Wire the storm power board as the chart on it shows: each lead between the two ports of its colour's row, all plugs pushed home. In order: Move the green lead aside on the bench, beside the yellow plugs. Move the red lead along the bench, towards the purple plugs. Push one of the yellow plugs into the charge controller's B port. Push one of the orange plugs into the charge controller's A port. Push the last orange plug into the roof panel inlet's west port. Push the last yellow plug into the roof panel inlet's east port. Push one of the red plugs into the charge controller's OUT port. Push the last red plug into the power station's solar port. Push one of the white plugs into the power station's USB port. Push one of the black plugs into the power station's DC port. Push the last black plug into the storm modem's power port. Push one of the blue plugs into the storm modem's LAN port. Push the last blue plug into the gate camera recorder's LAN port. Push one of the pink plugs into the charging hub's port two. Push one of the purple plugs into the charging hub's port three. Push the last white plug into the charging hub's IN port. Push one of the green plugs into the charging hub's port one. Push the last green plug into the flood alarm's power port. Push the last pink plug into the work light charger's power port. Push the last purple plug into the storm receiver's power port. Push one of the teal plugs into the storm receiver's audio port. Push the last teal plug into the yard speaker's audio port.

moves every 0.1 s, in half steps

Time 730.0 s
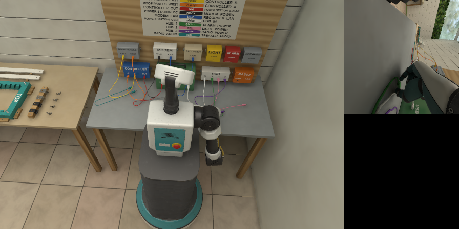C553 R536834515486563576401497484011t514528624i515565625m506544574r490540566l478539560e561806406

Rt501499501
R499504502500500500500t502499501
Rt502504500i500496500
Rt502505500
Ri500495500
R501504502t502505500i501494500
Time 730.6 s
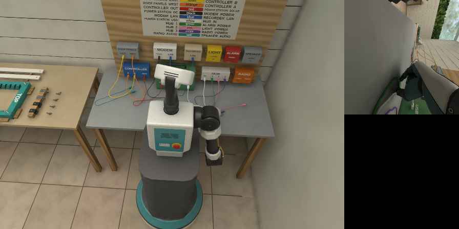C553 R536834515486563577401497484007t513531624i515564626m506543574r490540566l478539560e561806406

Rt502505500i501494500
Rt502505500i501493500
Rt501505500i501491499
Rt501505500i501490499
Rt501501500
